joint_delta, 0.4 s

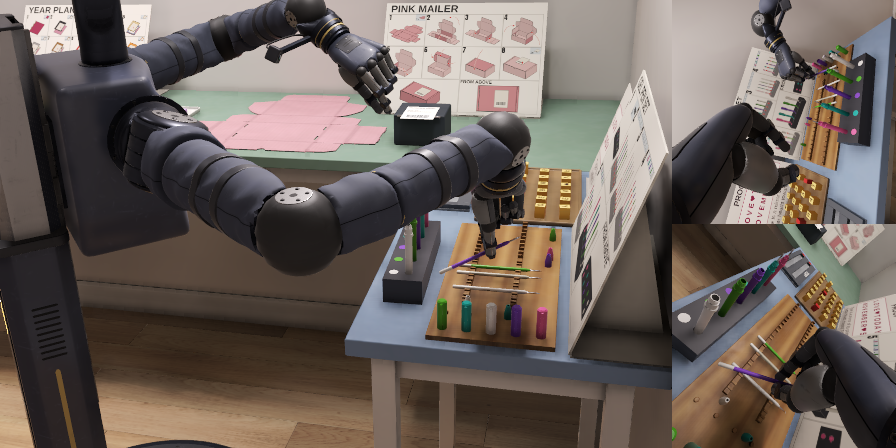R joints 72 85 -66 99 114 -67 -50, 478 -410 93, 7 -4 -100, 52 85 1, 0, tips 15 38 124, 16 54 126, 7 44 67, -10 41 60, -21 40 54. L joints 95 28 -74 109 83 -52 -11, 491 -79 226, 43 -22 -87, 3 97 -23, 9, tips 15 -30 124, 15 -63 125, 6 -44 74, -10 -40 66, -21 -39 60. Torso joints 563. Base. Camera -205 -1308 615, 40 83 -39, 89 -45 -5

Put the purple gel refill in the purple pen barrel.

R517549530631452565479501t501506498i501494498m500499500r500500500l500500500 L500500500501500500501500t500500500i500499500m500500500r500500499l501500499 B500500500
